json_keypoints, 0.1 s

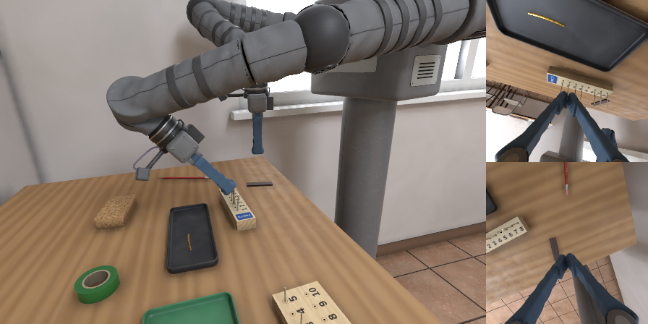R 344 -91 899, -2 -5 -100, -47 -88 5, 0. L 512 55 879, -63 14 -77, -12 -99 -9, 1. Camera 729 560 1128, -43 -84 -33, -88 47 -5
{"right": {"points": [347.3, -85.5, 1018.4, 349.1, -82.4, 898.0, 339.8, -100.1, 899.1]}, "left": {"points": [586.9, 38.4, 971.4, 510.7, 44.9, 878.4, 513.1, 65.4, 880.2]}}

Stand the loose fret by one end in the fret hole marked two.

{"right": {"points": [347.3, -85.5, 1018.4, 349.2, -82.4, 898.1, 339.9, -100.1, 899.1]}, "left": {"points": [586.1, 38.8, 969.4, 509.8, 45.7, 876.4, 512.1, 65.5, 878.1]}}
